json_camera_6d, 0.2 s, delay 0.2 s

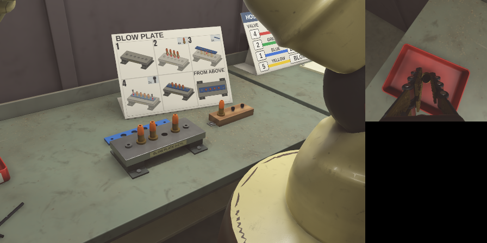R -558 105 775, -33 75 57, 37 -45 81, 17. Base. Camera 1392, 0 -87 -49
{"arm": {"position": [-0.558, 0.105, 0.775], "rotation": [-0.867, -0.482, 0.129, 0.373, -0.454, 0.809], "gripper": 0.017}, "base": [0.000, 0.000, 0.000]}

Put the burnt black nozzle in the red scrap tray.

{"arm": {"position": [-0.558, 0.108, 0.776], "rotation": [-0.868, -0.480, 0.130, 0.373, -0.455, 0.809], "gripper": 0.032}, "base": [0.000, 0.000, 0.000]}
